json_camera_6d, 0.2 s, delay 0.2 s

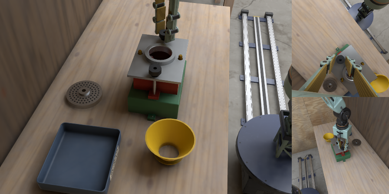R 61 -213 963, 0 70 72, 51 62 -60, 44. Camera 1555, 1 -70 -72
{"arm": {"position": [0.061, -0.213, 0.963], "rotation": [0.860, -0.363, 0.359, 0.511, 0.617, -0.598], "gripper": 0.044}}

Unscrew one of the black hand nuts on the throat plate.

{"arm": {"position": [0.061, -0.212, 0.964], "rotation": [0.994, 0.082, -0.071, -0.109, 0.711, -0.695], "gripper": 0.044}}
